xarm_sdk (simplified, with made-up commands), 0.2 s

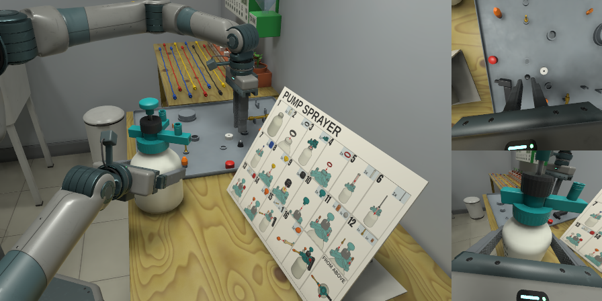R 456 189 93, 2 91 -42, 100 -2 0, 117. L 580 497 75, 0 -1 -100, -61 79 0, 23. Base. Camera 836 -485 593, -25 82 -51, 96 29 0
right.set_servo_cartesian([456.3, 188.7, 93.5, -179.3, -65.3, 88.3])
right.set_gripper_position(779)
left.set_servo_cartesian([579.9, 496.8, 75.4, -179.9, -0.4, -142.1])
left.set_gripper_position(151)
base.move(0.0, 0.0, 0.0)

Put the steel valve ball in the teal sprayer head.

right.set_servo_cartesian([456.2, 188.7, 93.6, -179.0, -65.4, 88.0])
right.set_gripper_position(714)
left.set_servo_cartesian([581.0, 500.5, 68.6, -179.7, 0.0, -141.5])
